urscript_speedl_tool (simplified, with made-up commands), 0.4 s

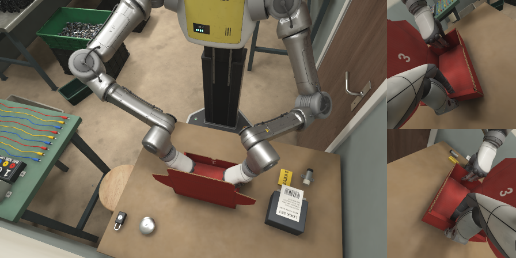R -109 915 379, -17 98 4, 90 17 -40, 2, tips 16 34 134, 19 54 134, 7 49 68, -11 46 61. L 103 907 318, 21 97 -7, 98 -21 7, 2, tips 16 -34 134, 19 -55 134, 7 -49 68, -11 -47 60. Base. Camera 1808, -6 84 53, 100 7 0

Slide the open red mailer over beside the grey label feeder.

right: speedl(in_tool([0.001, 0.001, 0.002, 0.00, 0.00, 0.00]), a=5)
right: rq_move(253)
right: set_thumb([-0.005, -0.047, 0.014])
right: set_index([-0.004, 0.028, 0.013])
right: set_middle([0.000, 0.000, 0.000])
right: set_ring([0.000, 0.000, 0.000])
left: speedl(in_tool([0.000, -0.001, 0.004, 0.00, 0.00, 0.00]), a=5)
left: rq_move(255)
left: set_thumb([-0.005, 0.045, 0.015])
left: set_index([-0.004, -0.026, 0.011])
left: set_middle([0.000, 0.000, 0.000])
left: set_ring([0.000, 0.000, 0.000])
set_base([0.000, 0.000, 0.000])
